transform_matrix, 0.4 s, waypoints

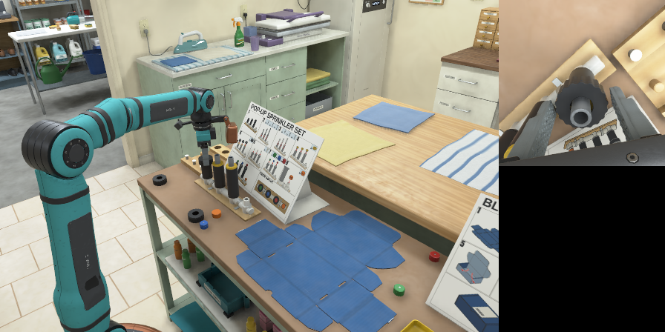R 680 16 116, 0 0 -100, 78 62 0, 62. Base. Camera -327 -784 793, 74 45 -49, 50 -87 -4
matrix: -0.621 0.784 -0.004 0.680 0.784 0.621 0.002 0.016 0.004 -0.001 -1.000 0.116; gripper: 0.062
base: 0.000 0.000 0.000

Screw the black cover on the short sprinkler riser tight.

matrix: -0.999 -0.035 -0.004 0.680 -0.035 0.999 0.000 0.016 0.004 0.000 -1.000 0.117
